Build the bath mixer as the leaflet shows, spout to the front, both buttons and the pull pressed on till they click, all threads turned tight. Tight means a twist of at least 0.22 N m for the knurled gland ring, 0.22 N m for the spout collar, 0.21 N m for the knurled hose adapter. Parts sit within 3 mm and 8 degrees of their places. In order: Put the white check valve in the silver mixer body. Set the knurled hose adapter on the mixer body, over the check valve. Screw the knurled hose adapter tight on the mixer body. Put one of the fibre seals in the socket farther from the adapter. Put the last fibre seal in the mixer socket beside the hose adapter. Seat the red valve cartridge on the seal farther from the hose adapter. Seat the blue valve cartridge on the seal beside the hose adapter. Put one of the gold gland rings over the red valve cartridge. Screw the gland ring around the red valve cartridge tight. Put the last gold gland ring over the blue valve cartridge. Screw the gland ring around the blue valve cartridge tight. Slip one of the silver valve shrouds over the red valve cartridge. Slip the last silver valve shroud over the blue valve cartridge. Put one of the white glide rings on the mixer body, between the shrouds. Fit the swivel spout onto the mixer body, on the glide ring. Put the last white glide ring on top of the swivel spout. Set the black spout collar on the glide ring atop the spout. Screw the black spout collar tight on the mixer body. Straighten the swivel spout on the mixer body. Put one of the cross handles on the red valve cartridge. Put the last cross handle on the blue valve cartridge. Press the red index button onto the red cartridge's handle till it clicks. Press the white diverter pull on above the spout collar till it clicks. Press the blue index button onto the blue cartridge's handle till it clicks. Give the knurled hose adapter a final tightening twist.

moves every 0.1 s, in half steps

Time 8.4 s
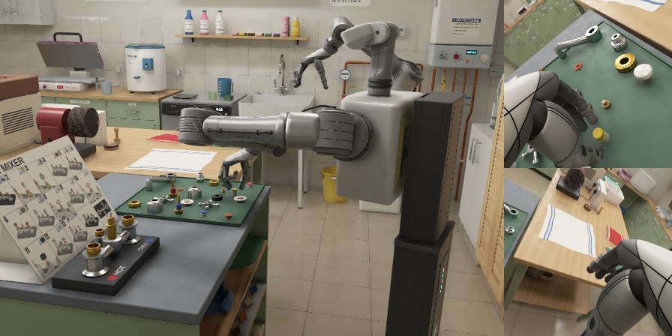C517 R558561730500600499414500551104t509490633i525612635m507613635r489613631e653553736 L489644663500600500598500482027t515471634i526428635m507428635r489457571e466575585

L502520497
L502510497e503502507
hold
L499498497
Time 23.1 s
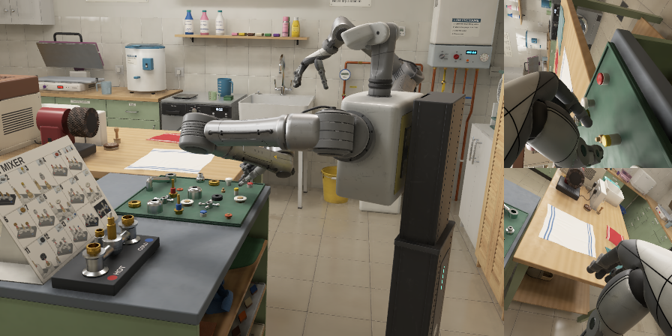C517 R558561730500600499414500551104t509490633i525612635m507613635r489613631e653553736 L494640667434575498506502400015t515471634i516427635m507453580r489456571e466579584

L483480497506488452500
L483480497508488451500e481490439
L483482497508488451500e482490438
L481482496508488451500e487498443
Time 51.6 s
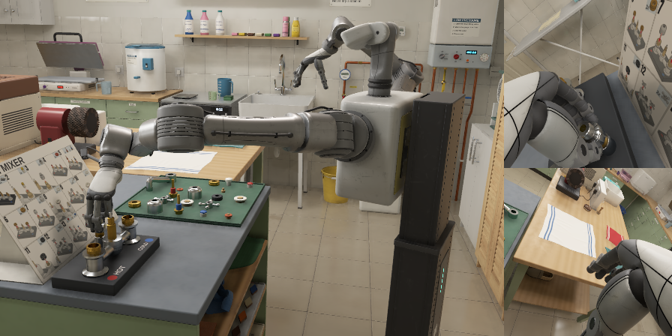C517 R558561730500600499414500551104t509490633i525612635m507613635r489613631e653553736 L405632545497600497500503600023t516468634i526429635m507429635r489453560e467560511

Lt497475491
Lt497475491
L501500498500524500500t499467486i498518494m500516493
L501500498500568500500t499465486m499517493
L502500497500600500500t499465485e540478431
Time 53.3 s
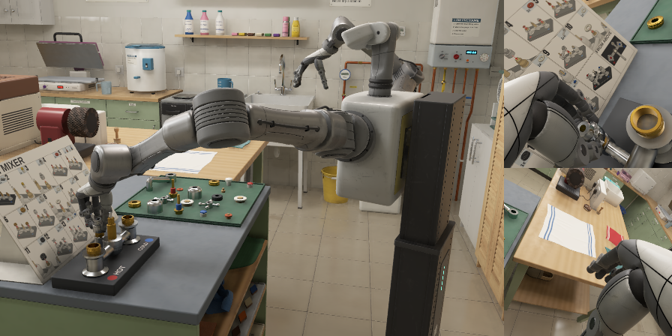C517 R558561730500600499414500551104t509490633i525612635m507613635r489613631e653553736 L406632544500600504570503429022t516468634i527430635m506429635r489453560e491548480

L498500499500562500500t498465485
L497500501501570498500t498465485m501517493e465542523
L497500501501576498500t498465485
L499500502501590498500t498465485m500516493
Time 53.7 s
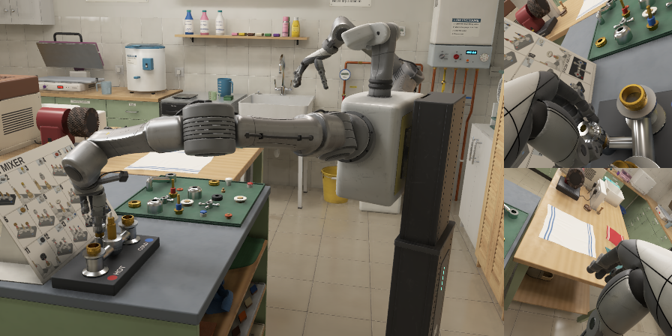C517 R558561730500600499414500551104t509490633i525612635m507613635r489613631e653553736 L405632544502600503525502403022t516468634i527430635m507429635r489453560e485555484

L499500502501604498500t498465485
L499500502501610498500t498465485
L501500503501612498500t498465485
L501500503498612499500t497465485i496518493e427540636
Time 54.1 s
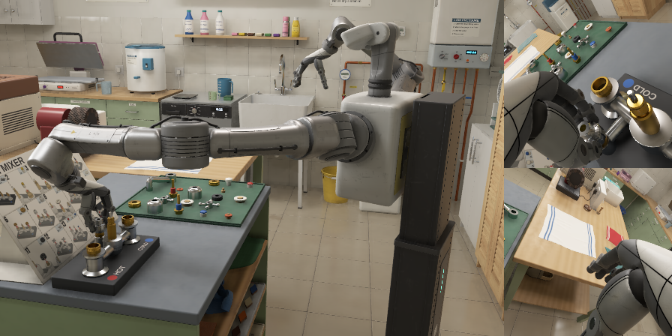C517 R558561730500600499414500551104t509490633i525612635m507613635r489613631e653553736 L405632544504600502447503415022t516467634i527430635m507429635r489453560e470567502

L501500503498606499500t498472489i497515495m500514494
L502498504498578499500t498489497i499506498m500506498
L503498502497542498500t500501500i500501500m500501500
L503498502497516498500i500499500m499500500
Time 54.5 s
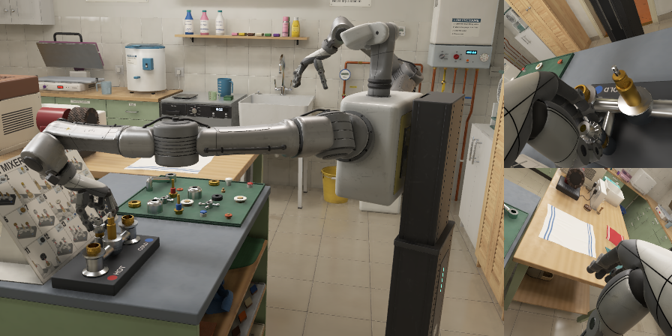C517 R558561730500600499414500551104t509490633i525612635m507613635r489613631e652553736 L405632545504600499414503449025t515469634i528428635m507428635r489453560e462570521

Lt500501500m500499500
L504500500500502500500i500499500
Lt500501500i500498500m500497500
L503498499t499506500i499494500m500494500r500501503
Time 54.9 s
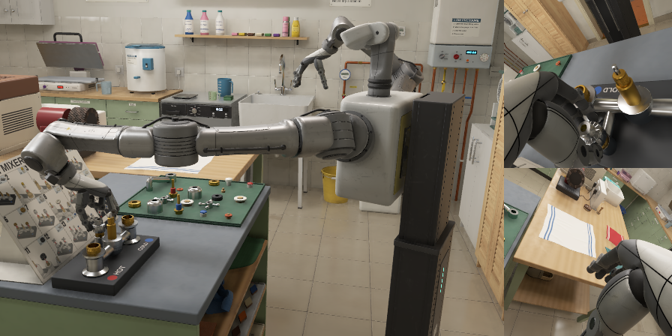C517 R558561730500600499414501551104t509490633i525612635m507613635r489613631e653553736 L405632545504600499413503450029t515471634i528426635m507426635r489453560e462571522

Lt499507500m500495500r500502506
Lt499504500i499498500m500498500r500503507
Li499500500r500502507
Lm500501500
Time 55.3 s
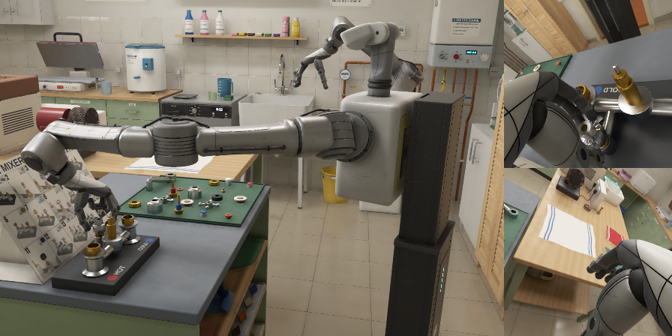C517 R558561730500600499414500551104t509490633i525612635m507613635r489613631e653553736 L405632545504600499413503450038t514476634i526423635m507422635r489457569e462571523

Lr500500503
L505500499
hold
hold
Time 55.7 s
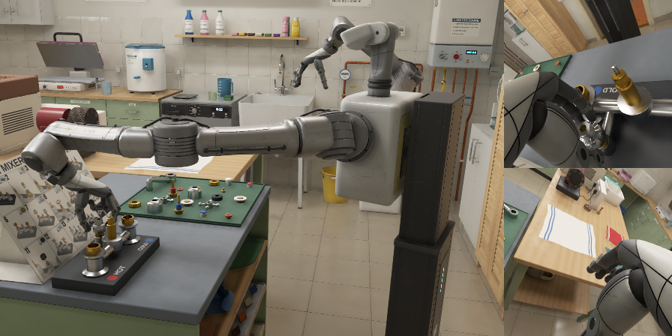C517 R558561730500600499414500551104t509490633i525612635m507613635r489613631e653553736 L405633545504600499413503450037t514476634i526423635m507423635r489457571e462571522

hold
Re500498500 L504498498500458500500e511488462
L504498498500416500500
L506496494502398501500
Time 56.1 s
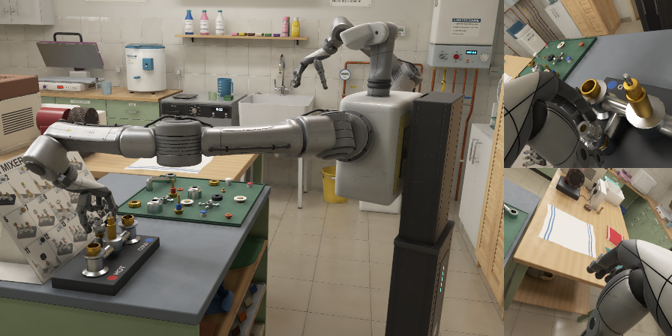C517 R557561730500600499414501551104t509490633i525612635m507613635r489613631e652553736 L405633545504600499439502421037t514476634i526423635m507423635r489457571e465568513

L506496494502398501500e558466388
L505494499502396501500e564454398
L504496500503396502500
L504498500503396502500
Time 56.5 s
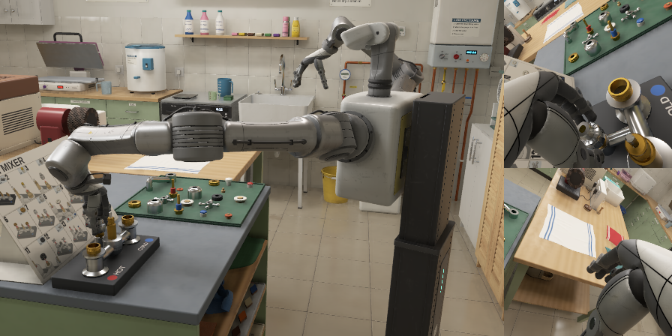C517 R558561730500600499414501551104t509490633i525612635m507613635r489613631e653553736 L405633544503600502510501401037t514476634i526423635m507423635r489457571e479559490

L505498499503400502500
L504496500503416502500e546454462
L503496502502432504500
L503496502501440503500
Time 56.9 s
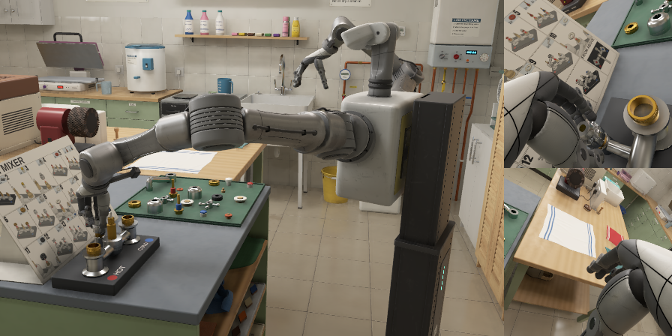C517 R558561730500600499414501551104t509490633i525612635m507613635r489613631e652553736 L405633544501600503564502423037t514476634i526423635m507423635r489457571e489550481

L503498502502442501500
L505498503503442502500
L505498503501442503500
L503498502501440503500
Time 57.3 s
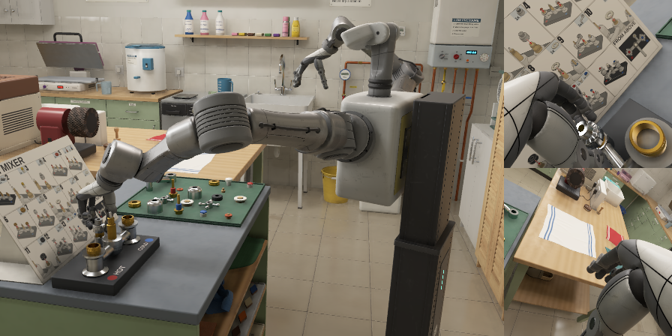C517 R558561730500600499414500551104t509490633i525612635m507613635r489613631e652553736 L406633545500600503588502452037t514476634i526423635m507423635r489457571e492550478

L501498503501424503500
L501498503502408501500e472512523
L498496503501398503500
L498496503499398502500
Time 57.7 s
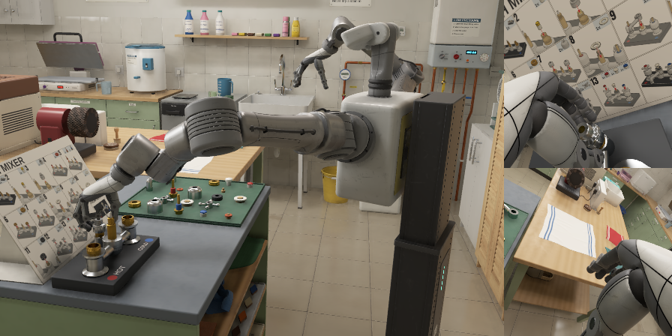C517 R558561730500600499414500551104t509490633i525612635m507613635r489613631e653553736 L405632545496600503597503524037t514476634i526423635m507423635r489457571e487553482

L499498502498398499500
L500498500498398499500
L501498498498398499500e438522579
L501500498498404499500t500499500i500501500m500501500
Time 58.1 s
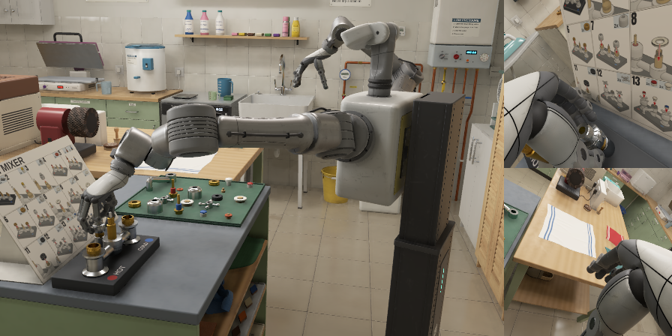C517 R558561730500600499414500551104t509490633i525612635m507613635r489613631e652553736 L405632545495600500555503583037t514476634i526423635m507423635r489457571e475558495

L502498501497434498500t501495500i500505500m500505500
L503500502498468496500
L504498498499488497500t501496500i500505500m500505500
L504498498t501497500i500505500m500499500
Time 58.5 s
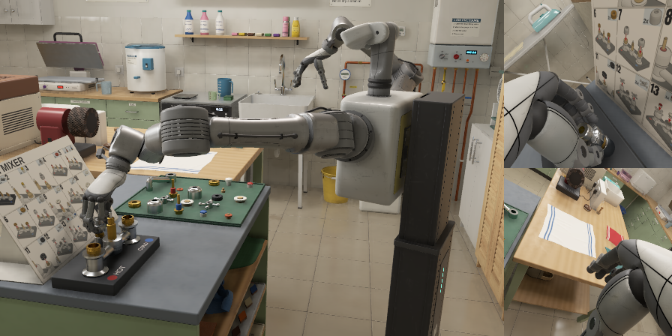C517 R558561730500600499414500551104t509490633i525612635m507613635r489613631e652553736 L405632545496600498534503594028t515472634i526428635m507427635r489457571e471560503

Lt500501500i500505500m500499500
Lt500499500i499500500m500501500
Lt501485497i498507498m500508498r500500499
Lt503474492i498512496m499514495r500500497
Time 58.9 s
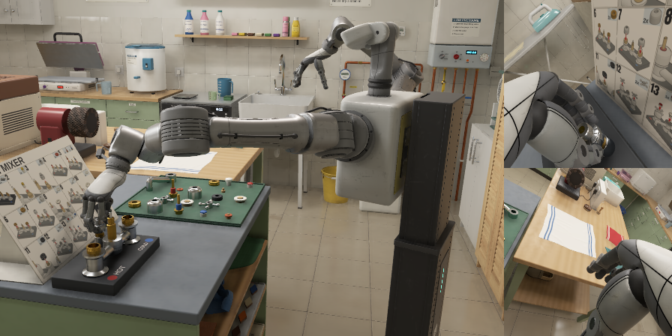C517 R558561730500600499414501551104t509490633i525612635m507613635r489613631e652553736 L405633545496600498534503594025t515470634i525430635m507428635r489456570e470560503

Lt502477493m499512496
L500498500t502475491i498514496m499513495r500500497
Lt502475491m500514495r500500497
Lt502472490i498515495m500516494r500500497
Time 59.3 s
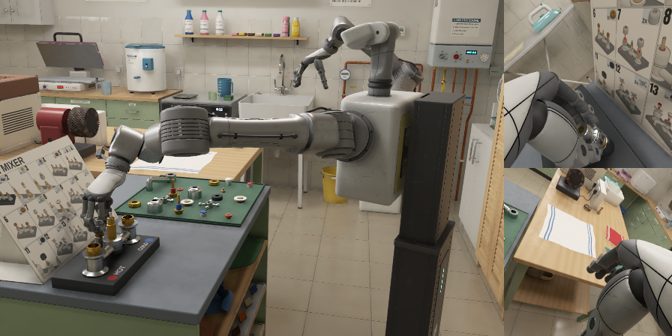C517 R558561730500600499414500551104t509490633i525612635m507613635r489613631e652553736 L405633545496600498534503594023t515469634i526431635m506428635r489456566e470560503

Lt502472490r500500497
Lt502471489r500499497
L503498499500522500500t503470488i497515495m499517493r500499497e507492488
L502498501500562500500t503469488
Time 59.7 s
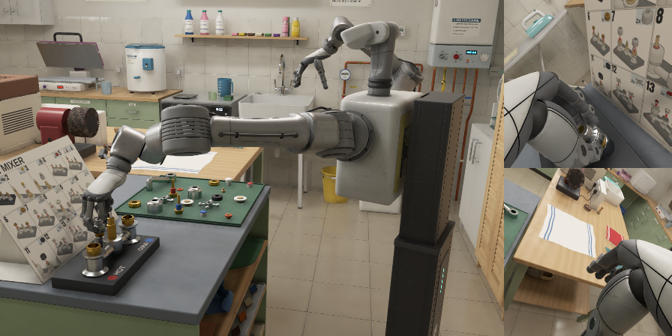C517 R558561730500600499414501551104t509490633i525612635m507613635r489613631e652553736 L405633545496600498546503589022t515468634i526432635m506429635r489455562e471559502

L503498499502592501500t503469488i497516495r500499498
L504498498502602501500t503465486i497517494m500519492
L503498499502602501500t503464484i497518493m501520491r500499499
L503498499502602501500t503463484r500499499e557474441
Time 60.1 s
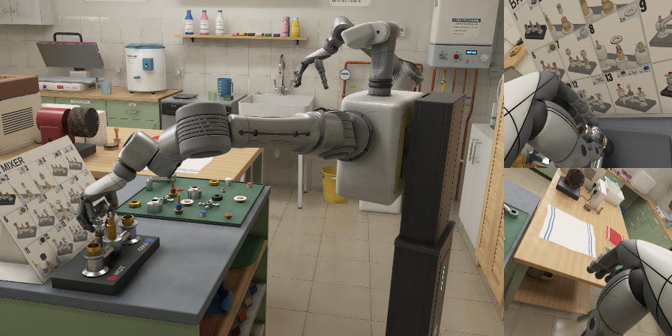C517 R558561730500600499414500551104t509490633i525612635m507613635r489613631e652553736 L405633546497600501594503534022t515469634i526433635m506429635r489454561e482556487

L503498499502602501500t503463484
L503498499502602501500t503463484i497517494
L503498499502594501500t503463484
L503498499503578499500t503463484
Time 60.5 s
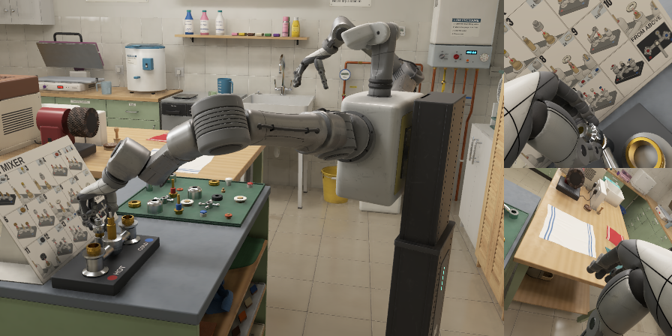C517 R558561730500600499414500551104t509490633i525612635m507613635r489613631e652553736 L406633545499600503594502465022t515469634i526433635m507429635r489454560e491551479

L500498500503564499500t503463484
L500500500502560501500t503463484
L501500498499558502500t503463484i497516494
L500498500500556500500t503463484
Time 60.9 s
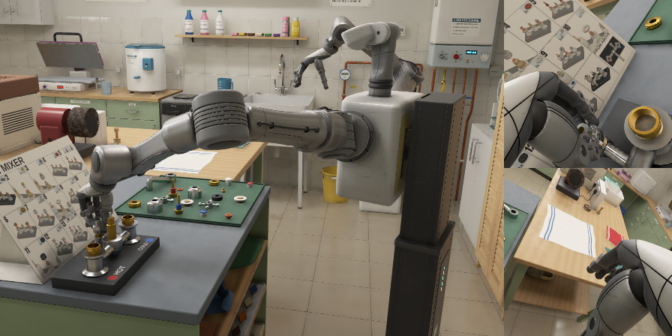C517 R558561730500600499414500551104t509490633i525612635m507613635r489613631e652553736 L406633545500600504570503428022t515469634i526433635m507429635r489454560e491549480

L500498500500556500500t503463484
L500500500498568499500t503463484e469538521
L500500500498586499500t503463484
L500498500501600498500t503462484
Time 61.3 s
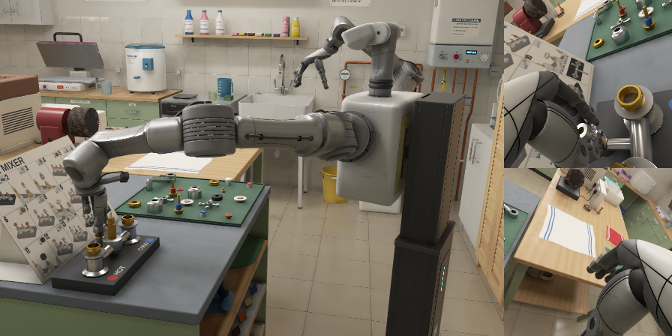C517 R558561730500600499414500551104t509490633i525612635m507613635r489613631e652553736 L406633545501600503531502405022t515469634i526433635m508429635r489454560e485555484

L499498502501604498500t503463484
L499498502501604498500t503462484e424554594
L501498503499604497500t503462484
L501498503499586497500t501480494i498508497m499510496
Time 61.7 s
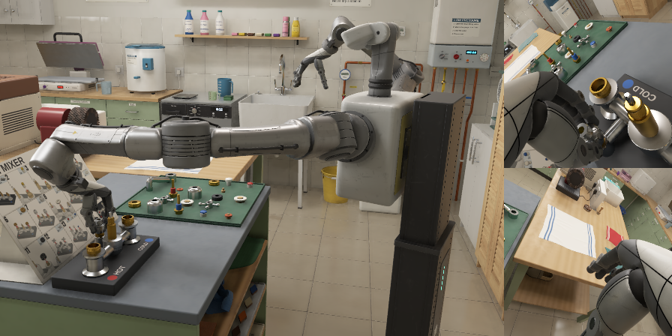C517 R558561730500600500414500551104t509490633i525612635m507613635r489613631e652553736 L406633544504600502449503414022t515469634i526433635m508429635r489454560e471566501

L502498504499552497500t500501500i500501500m500501500
L502498504498524499500i499500500m500500499
L503498502i500499500m500499500
Lt500499500
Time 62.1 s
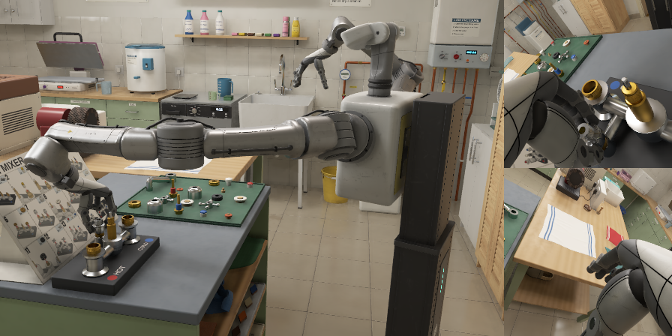C517 R558561730500600499414500551104t509490633i525612635m507613635r489613631e652553736 L405633545504600501436504423027t515473634i527430635m507428635r489454560e467569509

Lt500499499i500500499m500499500
Lt500503499i500496500m500495500r500500501
L504498500t499505499i499491500m500494500r500502505
Lr500501506
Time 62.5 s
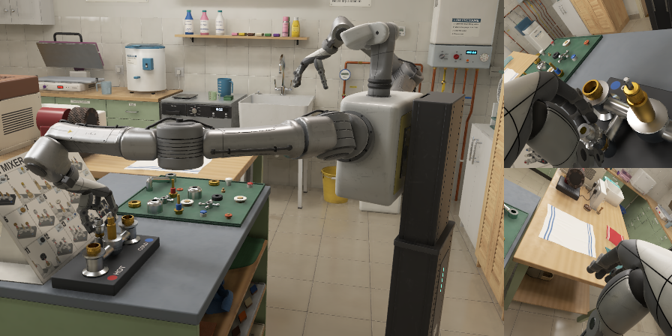C517 R558561730500600499414500551104t509490633i525612635m507613635r489613631e653553736 L406633545504600501436504423037t514477634i526424635m507423635r489455563e467569510

L504498498498498499500t500501500i499497500m500499500r500501506
L503498499498466499500r500501506e517484473
L503498499500426500500t500498501
L505498496502404501500m499500500r500501503
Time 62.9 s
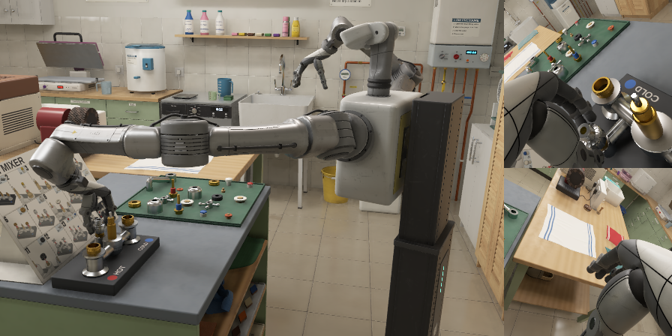C517 R557561730500600499414501551104t509490633i525612635m507613635r489613631e652553736 L405633545505600501458503409038t514477634i525423635m507423635r489456570e471565502

L507496497502398501500
L504496500502396501500e565446423
L502498501501398503500
L502498501501412503500
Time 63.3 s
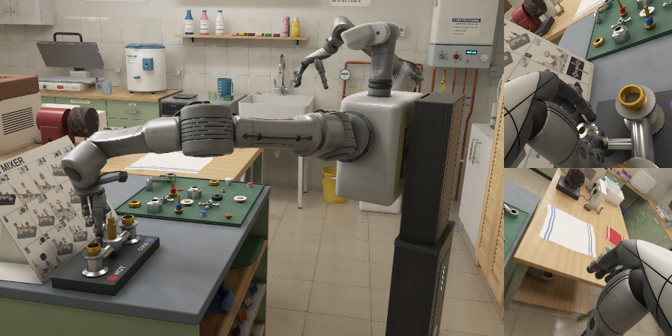C517 R558561730500600499414501551104t509490633i525612635m507613635r489613631e653553736 L405633545503600502531501405037t514476634i525423635m506422635r489457571e484555485

L503496502503428502500
L504498500503436502500
L503498499501440503500
L503498502501442503500
